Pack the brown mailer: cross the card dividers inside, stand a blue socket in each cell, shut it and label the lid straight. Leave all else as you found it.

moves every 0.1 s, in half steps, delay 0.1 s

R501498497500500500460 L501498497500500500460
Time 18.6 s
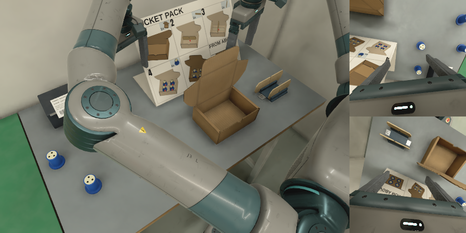C552 R554637431500600500437500423128e629582467 L462637399500600500437500423128e466583315

R499500498500504500460 L497500492501500502460
R498502501500512500460 L491504484503498501460
R497506503500524500460 L484510476503498503472
R496508506500536500460 L478512472503498503500
R494510506500544500500 L473516465504498505500
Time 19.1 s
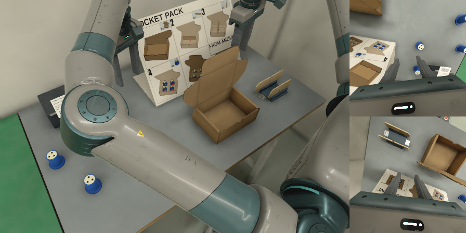C552 R553637431500600500431500427034e629583467 L460638397499600501437500422061e465583313

R494512508500550500500 L467520458504496507500
R492512509500552500500e497494497 L463524451504496507500
R492512509502552499500 L459524446506496506500
R492512509502552499500 L458526444506496506500
R492512509503550501500 L458526442507496508500e478514435
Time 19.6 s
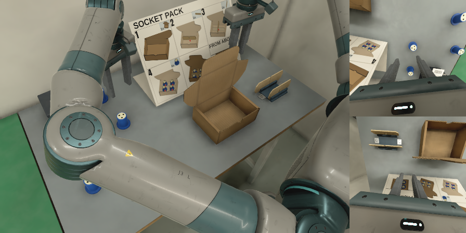C552 R552640433500600500411500454030e629582466 L453642389495600504439500421061e460586303

R492512509501550502500 L458526444505494509500
R495510510501550502500 L456524445505494509500
R495512510500552500500 L458524444505494509500
R495512510500552500500e497494497 L456526443507496508500
R492512509500552500500 L458526442507496508500
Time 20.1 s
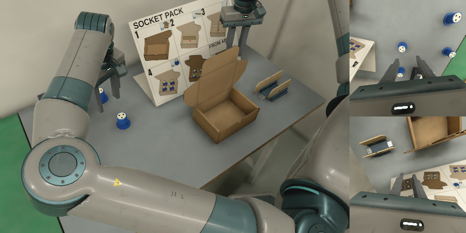C552 R550643436500600500401500487030e629582466 L445647378489599507442499419061e456588290

R492512509500550500500 L456526445507496508500
R492512509500550500500 L458526444505496509500
R493512511501550502500 L459526446505496509500e493520441
R493512511501552502500 L460524450504496507500e494518445
R495512510503552501500 L464520455504496507500e496516451
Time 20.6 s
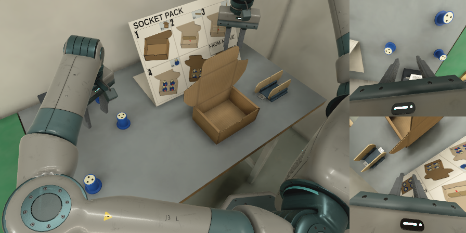C552 R549645438500600500402500521030e629581466 L436653368483598511444500417061e454593277

R495512510500552500500 L470516460504496505500e497516459
R495512510500550500500 L473516465504496505500
R495512510500546500500 L480512471
R496510508500540500500e492492496 L484508478503498503500
R496506506500532500500 L490506482
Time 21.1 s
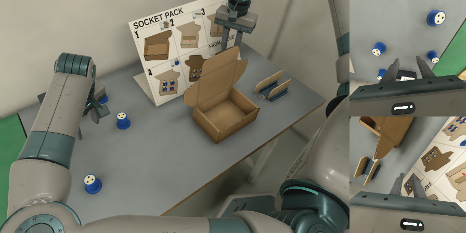C552 R547648440500600500413500550030e629580465 L431656361480597513446500416061e453596268

R497504503500524500500 L491504486501498504500
L494502489
hold
hold
hold
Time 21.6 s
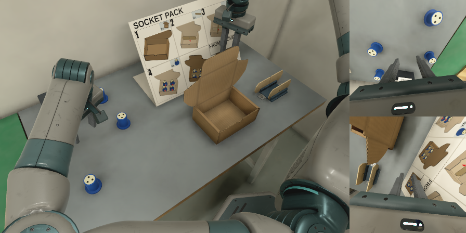C552 R547649441500600500422500563030e628579465 L429657359478597514447500415061e453597265

L502498499
hold
R504498499 L502498499
hold
L504496499
R503496497
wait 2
R502498499
hold
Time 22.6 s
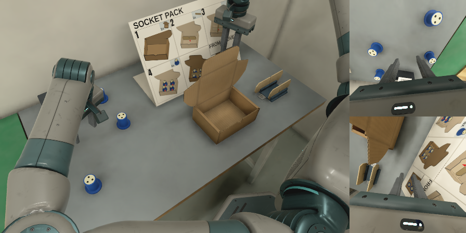C552 R547649440500600500422500563030e628579465 L429657359478597514447500415061e453597265

B497502495
B490507481
B480515462
B472521446
B467525437
L501498496 B466526435
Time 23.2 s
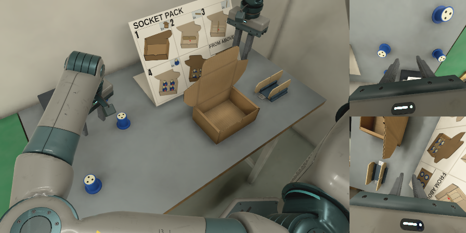C552 R561649438500600500428501570030e645579454 L436657367479597516439500421061e452597271

B469524439
B475519450
B484512468
B493505487
hold
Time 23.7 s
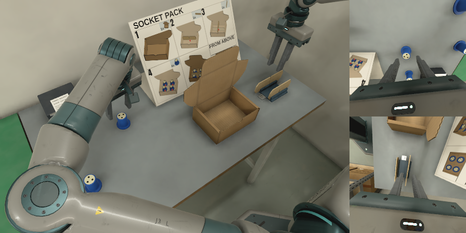C552 R589649426500600500443500582030e674579427 L453657380482597519425500433061e450597284

hold
hold
hold
hold
hold
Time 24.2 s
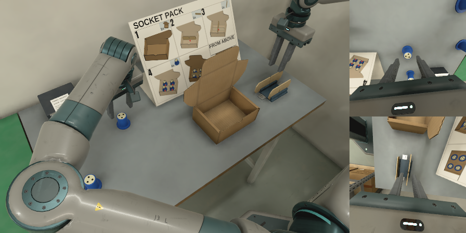C552 R590649426500600500443500582030e675579426 L453657381483597519425500434061e450597284

hold
hold
hold
R501514497
R502532499
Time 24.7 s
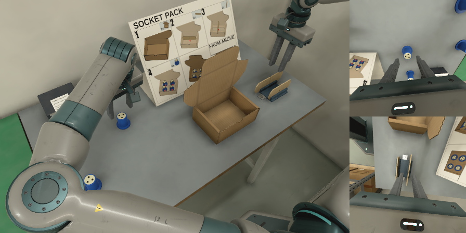C552 R590649426500600500443500582030e675579426 L453657381483597519425500434061e450597284

R500558500
R498574501
R498574501
R500564500e492526513
R500546500
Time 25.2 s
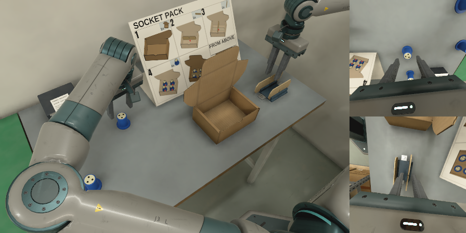C552 R589660426500600500443500582030e674584429 L453657381483597519425500434061e450597284

R501530497
R501516497
hold
hold
R502500499500500500470
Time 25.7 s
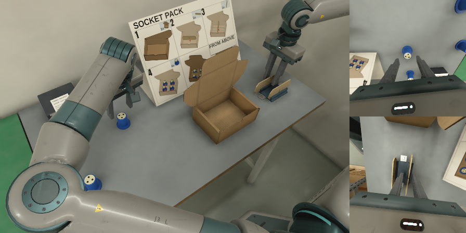C552 R589666426500600500443500582030e673586430 L453657381483597519425500434061e450597284

hold
hold
hold
R503494497
R503474495
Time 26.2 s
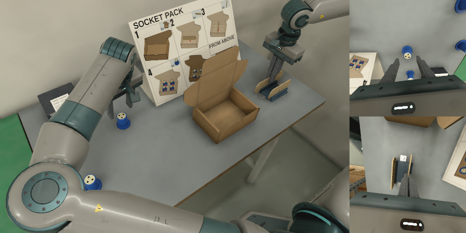C552 R589666427500600500443500582002e673586430 L453657381483597519425500434061e450597284

R503448495
R500410494
R498382488e497448478
R487382460e483438474
R472400429e466434473
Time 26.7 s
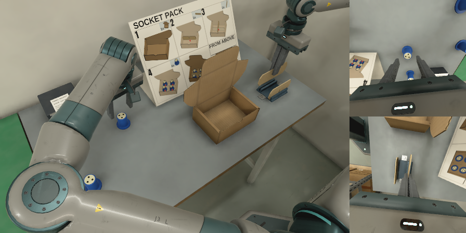C552 R589653426500600500443500582002e674582428 L453657381483597519425500434061e450597284

R456434394e446438476
R444462377e425442479
R430486372e405448481
R415498379e387452483
R398508391e370460482
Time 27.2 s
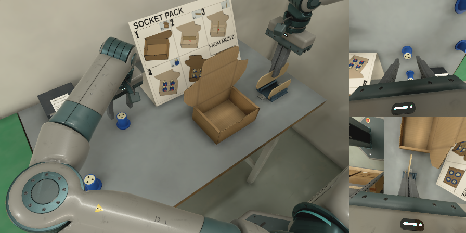C552 R579642406501600501443500582002e664569423 L453657381483597519425500434061e450597284

R385514403e358470480
R375518415e351480476
R372520425e351490472
R382518436e367498473
R398516448e388504474
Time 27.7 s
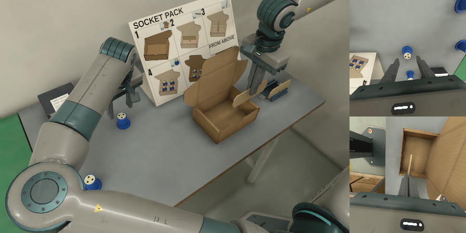C552 R556645389502600500443501582002e637562418 L453657381483597519425500434061e450597284

R427512463e420506480
R452508476
R475504487
hold
hold
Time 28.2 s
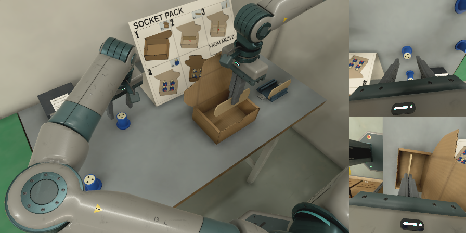C552 R544647382501600500443501582002e621562414 L453657381483597519425500434061e450597284

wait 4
R504498501
hold
hold
R500514506
R497534509
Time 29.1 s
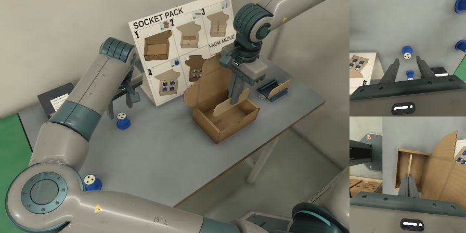C552 R543647382500600500443500582002e620563414 L453657381483597519425500434061e450597284

R494564515
R494584513
R494586508501498502500e473540520
R499574504
R500554500
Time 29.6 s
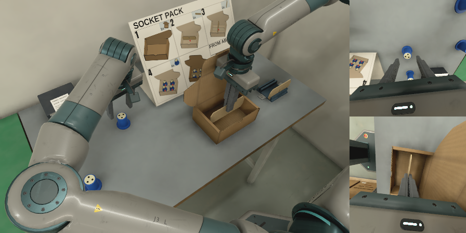C552 R542660385501600500443501582002e617568417 L453657381483597519425500434061e450597284

R502536499501500502516
R502520499
hold
hold
R504496499
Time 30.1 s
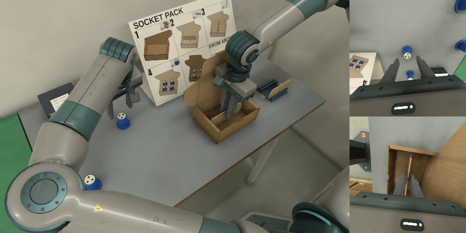C552 R542666385500600500443500582018e615571418 L453657381483597519425500434061e450597284

R504476499
R505452496
R507416496
R516394499e534458482
R546400512e563460492
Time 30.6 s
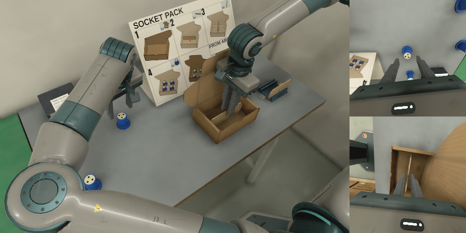C552 R542659385500600500443500582018e617569418 L453657381483597519425500434061e450597284

R580420526e593470507
R611450541e617488522
R627470551499500498512e632502530
R632484555499500498500e637514530
R632490559e640524527
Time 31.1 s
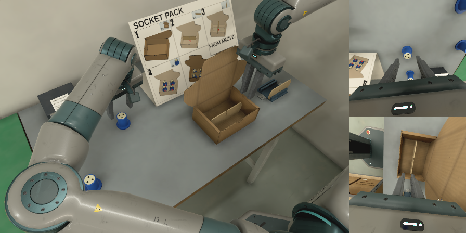C552 R559646391500600500443500582030e635563419 L453657381483597519425500434061e450597284

R629496564e639532525
R627504571e638542521
R619514578e631550520
R609522582e620556517
R587534572e592556516
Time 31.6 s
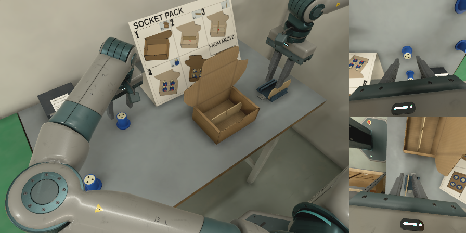C552 R583647404499600500443500582030e663569423 L453657381483597519425500434061e450597284

R563544555e564550515
R536542532
R518534515
R508520504
hold
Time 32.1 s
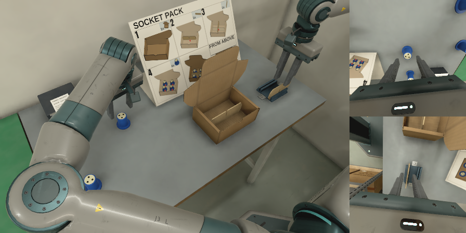C552 R593654413500600500443500582030e676578426 L453657381483597519425500434061e450597284

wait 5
R499498498
hold
hold
R499516498
R499534498
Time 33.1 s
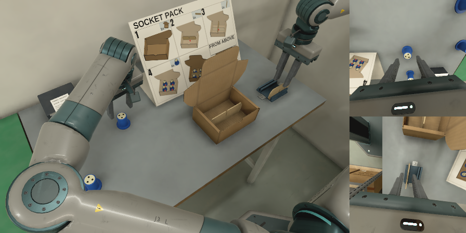C552 R593655413500600500443500582030e676579426 L453657381483597519425500434061e450597284

R501550497
R501552497
R501544497e491518511
R501532497e492512507
R501518497
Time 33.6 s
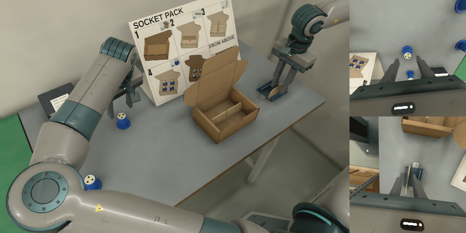C552 R592664413500600500443500582030e675582428 L453657381483597519425500434061e450597284

R501508497
hold
R499500498500500500470
hold
hold
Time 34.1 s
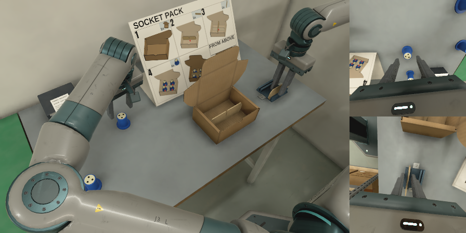C552 R592665413500600500443500582009e674583428 L453657381483597519425500434061e450597284

hold
R503494497
R503474497
R501448497
R497414492500494500500
R491392486500486500500e495454478
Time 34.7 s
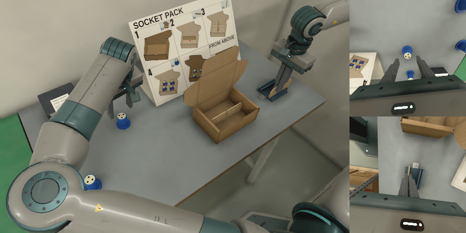C552 R592663413500600500443500582002e675582428 L453657381483597519425500434061e450597284

R477402474501474502500e478452480
R465428463500462500500
R458460457500454500500
R453480454500450500500
R453492453500448500500
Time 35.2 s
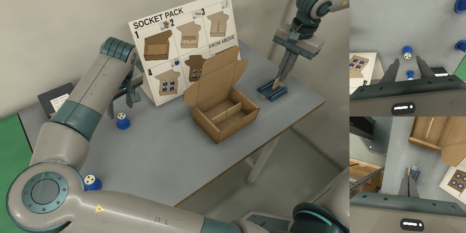C552 R588647408500600500429500571002e671574425 L453657381483597519425500434061e450597284

R451498453500448500500
R449500456498448501500e432496506
R448500458498448501500
R447500461498448501500
R445500461500448500500
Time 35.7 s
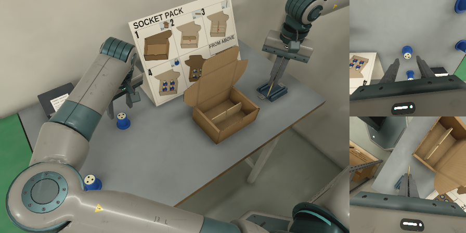C552 R578646400501600500409501542002e658572425 L453657381483597519425500434061e450597284

R446500463501448502500
R446500463501448502500
R444500464499448503500e430506500
R444500464498448501500
R444500466500448500500
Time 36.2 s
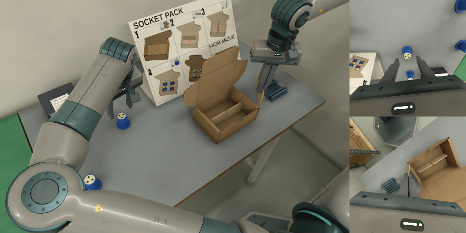C552 R567646393500600500400500508002e645573426 L453657381483597519425500434061e450597284

R444502466500448500500
R444502466500448500500
R442502467501448502500
R443502468501448502500e430514492
R443500468501450502500e434514491
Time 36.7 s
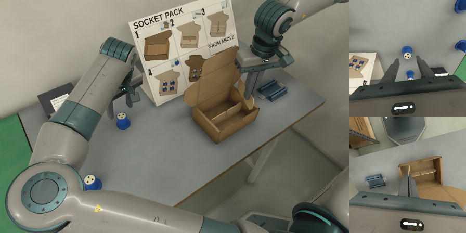C552 R555647387501600500404501473002e631574425 L453657381483597519425500434061e450597284

R450500470500454500500e439512489
R458500474498462501500
R470500480500472500500
R481500487501482502500
R491500492501490502500
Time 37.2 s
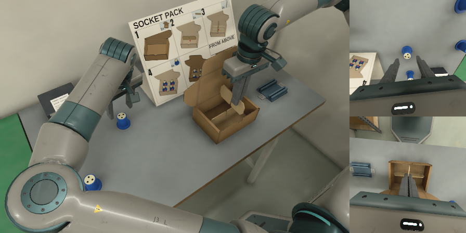C552 R546647381501600500415500447002e619576423 L453657381483597519425500434061e450597284

hold
hold
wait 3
R504498501
hold
hold
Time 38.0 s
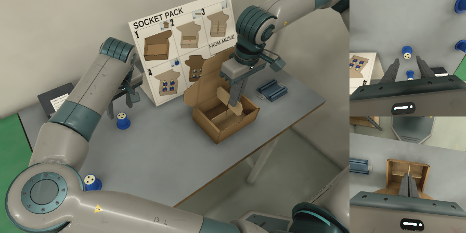C552 R544647380500600500418500443002e618577423 L453657381483597519425500434061e450597284

R505516503500498500500
R505536503
R505552503
R503556501 L502500499
R502554499e491528511 L502516499
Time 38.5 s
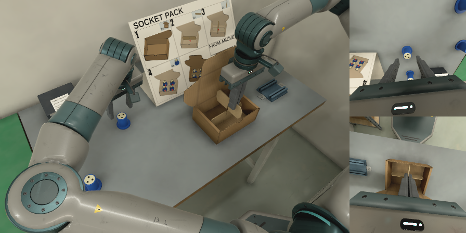C552 R544653381500600500418500442002e617579424 L453657381483597519425500434061e450597284

R504552499e491526509 L502532499
R503550501e490524508 L502548499
R501548504 L502554499
R499542504 L502546499
R499534504 L502534499500498500500
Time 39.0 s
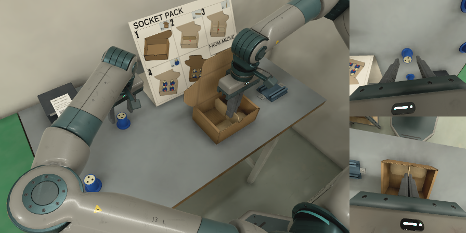C552 R544662381500600500418500442002e616584426 L453663381483597519425500434061e449599284

L502518499
R503510501
hold
R503506501500500500514 L502500499500500500462
hold
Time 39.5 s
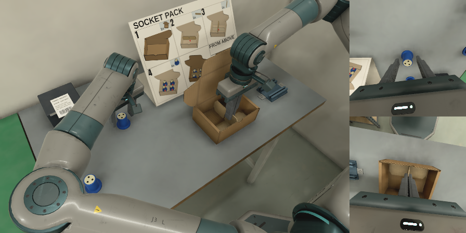C552 R544666382500600500418500442007e615586427 L453668381483597519426500433061e449602284

hold
hold
R504494499 L504492499
R504476499 L504472499
R504452501 L503444501
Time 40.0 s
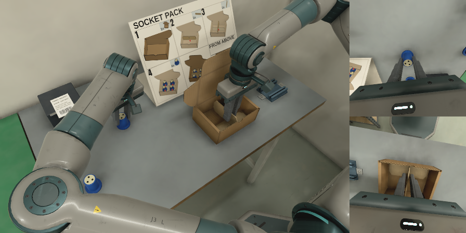C552 R544666382500600500418500442016e615587427 L453668381483597519426500433033e449602284

R510418505500506500500 L503406501
R522396509500512500500e535448486 L504374499e517446507
R540398518500524500500e556446492 L506354498e522434508
R559416527500536500500e573452497 L515348493e525430506
R572438533500544500500e583464504 L540364480500502500500e523436499
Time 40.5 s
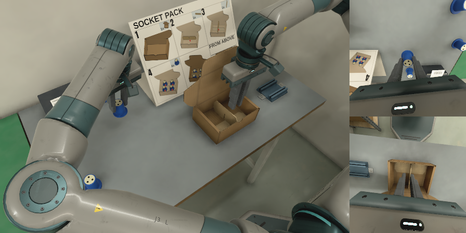C552 R547651384500600500414500448016e620579425 L453649381483597519426500433033e451595284

R577450535500548500514e588470504 L572390463
R578454537500550500500e590476504 L602424447498504501500
R577456535499550498500e589478502 L621448434498506501500
R577458540499550498500e589482500 L635466430
R575462542499550498500 L640476432500506500500
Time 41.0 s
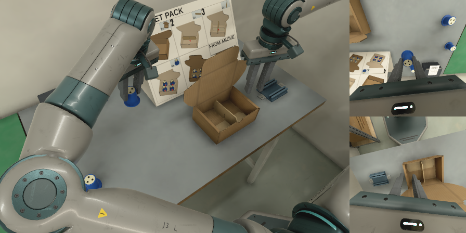C552 R562641391500600500402500479030e638573425 L468630373482596520424500435033e454584281

R573466547500550500500 L645488443499506498500
R570468551500550500500 L651500458499506498500
R567472556500550500500 L651516485497506499500
R566476558500550500500e577500496 L649532511497506499500e535464579
R563480561500550500500e572502495 L640548540497508499500e541470604
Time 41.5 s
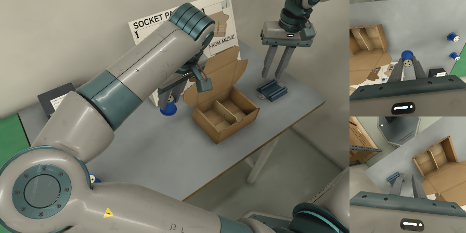C552 R575635400500600500401500512030e655571425 L496629364483596521422499438033e458577281

R560482566501550497500e568504494 L630560560e546480620
R556486568502550499500e562510496 L618568575499506498500e549492629
R551490570502548499500e556512496 L609570582501506497500
R545492565502542499500 L597564577501506497500
R535496556500536500500 L584554567
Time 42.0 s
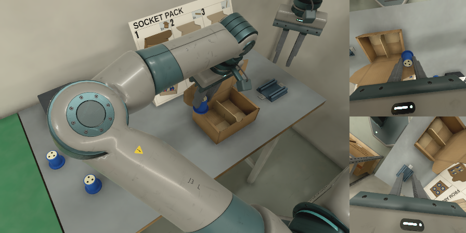C552 R586632414500600500410500544030e669572424 L519641377484597520419499441033e467572303

R526496540500526500500 L563540549
R518498528502518499500 L540528533502502499500
R509496514502510499500 L522514516
hold
hold
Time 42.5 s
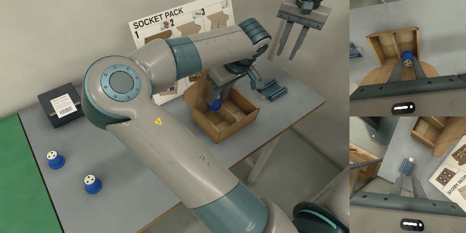C552 R590632421500600500418500557030e675574424 L530648385485597521418499442033e474574318

hold
hold
hold
R499498496
R496498495 L499498496
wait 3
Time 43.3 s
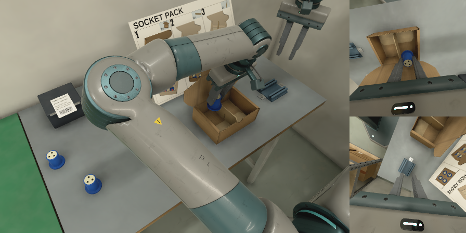C552 R590632421500600500418500557030e674574424 L530648385485597521418500442033e474574318

hold
R492498484500492500494 L488500483
R485498469500484500500 L473502463
R472500448498470501500 L451506436
R461500433497462499500e454486503 L435508414
R454504425497454499500e442484503 L424508399
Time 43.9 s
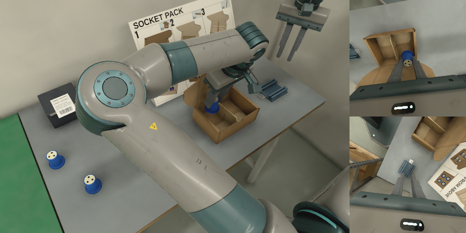C552 R588632418500600500414500552024e672574424 L527649381485597521418500442033e471575314

R449506424497452499500 L418510393
R446510425498450501500 L416512389e435532370
R443514430498450501500 L420522392e442540370
R440516434496450501500 L432546409e450550394
R439520436496450501500 L449570430e457560428
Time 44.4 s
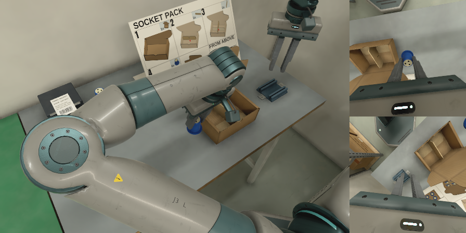C552 R578634404501600499403501522024e660571425 L511651362485596522418500443033e458580291

R436524441496448501500 L469582458e468558466
R434530446496448501500 L487580479e479548494
R431534451496448501500 L497562492
R430536454498450501500 L501542497500500500524
R429538456498450501500 L503522497
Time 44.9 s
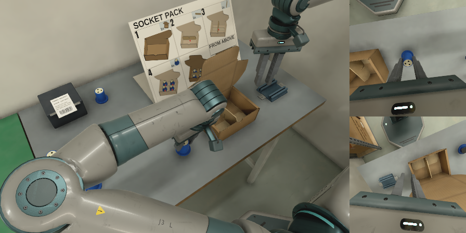C552 R566639393501600497401501488024e644572426 L504665353485597521418500442033e452590282

R427538457498450501500e403526499 L503506497
R425540460498450501500e404530496 L503484497
R428540461496452501500e407532493 L502460499
R438546466498458501500e418536496 L507430502495500497500
R451550472498466501500e434538499 L511410503487500492500
